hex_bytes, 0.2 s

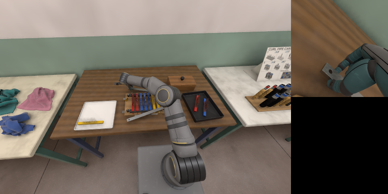R -114 598 597, 0 100 0, 21 0 98, 7, tips 13 25 104, 13 52 105, 5 37 60. Base. Head -4 50. Camera 635, 0 77 64, 100 0 0

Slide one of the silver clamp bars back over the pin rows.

7FD7F576A8027FD7F2FFF8018157FD8007EF7FD8008017EE800800800800800
